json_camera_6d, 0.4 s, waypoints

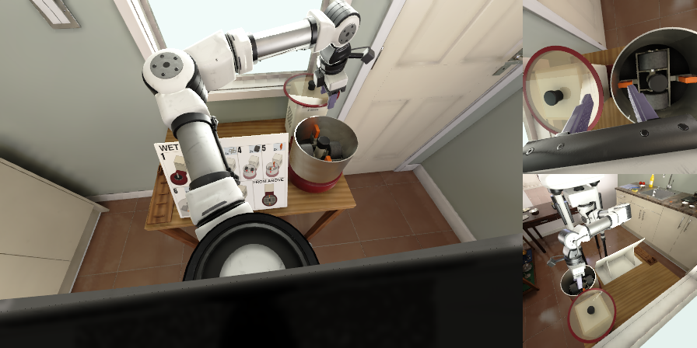R 221 -257 583, 24 29 93, 21 92 -34, 56. Base. Head -6 58. Camera 1431, 0 -53 -85
{"arm": {"position": [0.221, -0.257, 0.583], "rotation": [0.949, -0.273, -0.159, 0.206, 0.916, -0.344], "gripper": 0.056}, "base": [0.000, 0.000, 0.000], "head": [-0.110, 1.017]}

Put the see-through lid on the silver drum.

{"arm": {"position": [0.211, -0.331, 0.622], "rotation": [0.565, -0.806, -0.177, 0.786, 0.591, -0.184], "gripper": 0.059}, "base": [0.000, 0.000, 0.000], "head": [-0.110, 1.016]}
